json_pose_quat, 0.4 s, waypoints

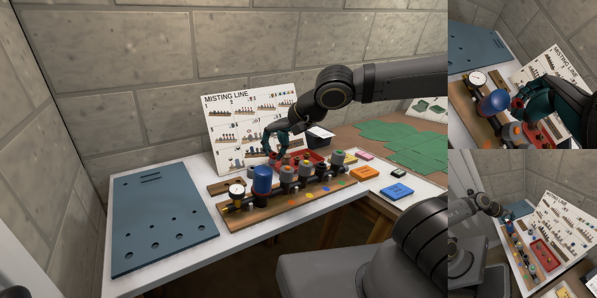R 363 147 1001, 0 1 -100, 85 52 0, 18, tips 13 24 104, 20 54 105, 6 55 105. Camera -81 320 1283, 86 -8 -50, -11 -99 -3
{"arm": {"position": [0.363, 0.147, 1.001], "rotation": [0.001, -0.488, -0.873, -0.003], "gripper": 0.018, "thumb": [0.013, 0.024, 0.104], "index": [0.020, 0.054, 0.105], "middle": [0.006, 0.055, 0.105]}}

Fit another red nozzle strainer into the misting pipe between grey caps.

{"arm": {"position": [0.421, -0.021, 0.973], "rotation": [-0.001, -0.489, -0.873, -0.001], "gripper": 0.003, "thumb": [0.014, 0.034, 0.101], "index": [0.019, 0.049, 0.104], "middle": [0.005, 0.051, 0.103]}}
